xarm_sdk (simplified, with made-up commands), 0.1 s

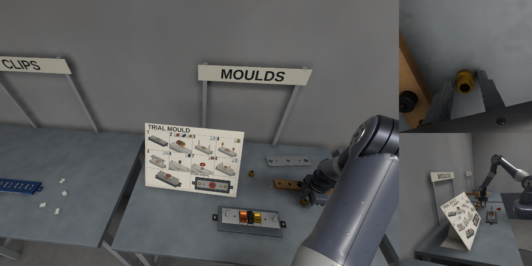R 500 -179 24, 0 1 -100, -99 -14 0, 36. Base. Camera 22 172 796, 70 17 -69, 24 -97 0
arm.set_servo_cartesian([499.8, -178.6, 23.9, -179.9, 0.3, -82.2])
arm.set_gripper_position(278)
base.move(0.0, 0.0, 0.0)

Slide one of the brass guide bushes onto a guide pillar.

arm.set_servo_cartesian([500.6, -178.7, 24.3, -179.9, 0.3, -82.2])
arm.set_gripper_position(0)
base.move(0.2, 0.1, 0.0)
